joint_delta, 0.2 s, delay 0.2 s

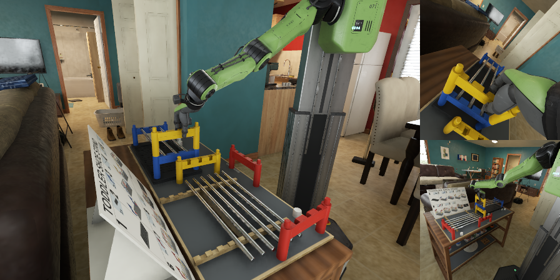R joints 31 45 32 -94 112, 319 -667 188, -10 -2 -100, -84 -54 9, 17, tips 15 36 126, 21 69 126, 2 68 130, -10 40 66. Torso joints 868. Base. Camera 1081 -553 441, -94 -2 -34, -3 100 3

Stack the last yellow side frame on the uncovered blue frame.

R502500495503500521t500486499i502506499m503506496r500500500 B500500500
